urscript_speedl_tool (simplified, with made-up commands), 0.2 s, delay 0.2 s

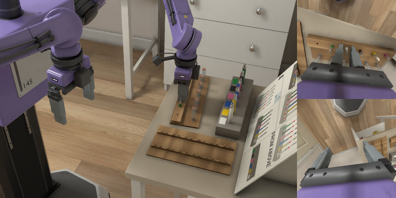R -178 620 744, 0 100 0, 52 0 85, 94. L 108 824 1041, 0 100 0, 25 0 97, 22. Base. Camera 856, 0 63 78, 100 1 0

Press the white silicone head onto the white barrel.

right: speedl(in_tool([0.000, 0.000, 0.000, 0.00, 0.00, 0.00]), a=5)
right: rq_move(0)
left: speedl(in_tool([0.000, -0.001, -0.004, 0.00, 0.00, 0.00]), a=5)
left: rq_move(254)
set_base([0.000, 0.000, 0.00])
